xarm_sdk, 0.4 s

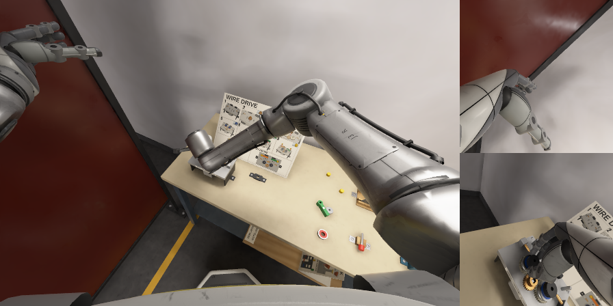R 643 89 126, 0 0 -100, 100 -2 0, 23, tips 15 30 134, 26 70 135, 7 69 135, -11 43 71. L 552 291 635, 83 -56 -10, -56 -82 -7, 104, tips 9 10 133, 25 -112 135, 6 -113 135, -11 -113 131. Base. Camera 131 -1 781, 62 -3 -78, -5 -100 0
right.set_servo_cartesian([642.8, 88.8, 126.0, 179.8, 0.2, 88.6])
right.set_gripper_position(189)
right.move_thumb(15.2, 30.3, 134.5)
right.move_index(25.8, 69.8, 135.5)
right.move_middle(6.7, 69.4, 135.2)
right.move_ring(-10.7, 43.2, 71.5)
left.set_servo_cartesian([551.6, 290.9, 634.6, -145.3, -83.0, -68.8])
left.set_gripper_position(850)
left.move_thumb(8.8, 9.9, 133.1)
left.move_index(24.9, -112.5, 134.8)
left.move_middle(6.5, -112.5, 135.3)
left.move_ring(-11.4, -113.3, 131.3)
base.move(0.0, 0.0, 0.0)

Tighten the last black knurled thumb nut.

right.set_servo_cartesian([643.6, 88.7, 124.1, 179.8, -0.2, 84.6])
right.set_gripper_position(40)
right.move_thumb(17.0, 52.3, 128.2)
right.move_index(24.1, 59.7, 132.9)
right.move_middle(6.7, 60.1, 132.5)
right.move_ring(-10.7, 43.3, 68.5)
left.set_servo_cartesian([551.8, 290.8, 634.6, -145.5, -83.0, -68.6])
base.move(0.0, 0.1, 0.0)
